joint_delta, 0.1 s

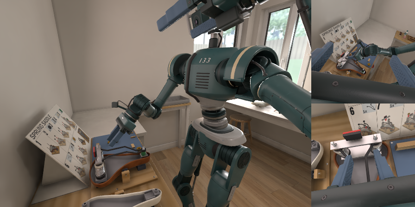R joints 31 10 -49 109 -2 -91 -133, 510 -34 160, 70 4 -71, 5 -100 0, 40. L joints 47 59 14 118 -58 87 -10, 348 245 549, 37 -87 -32, -93 -38 -2, 110. Torso joints 483. Base. Camera 538 553 480, -36 -89 -28, -92 38 -2

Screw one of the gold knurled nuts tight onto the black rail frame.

R478542537571615418451500 B500500500
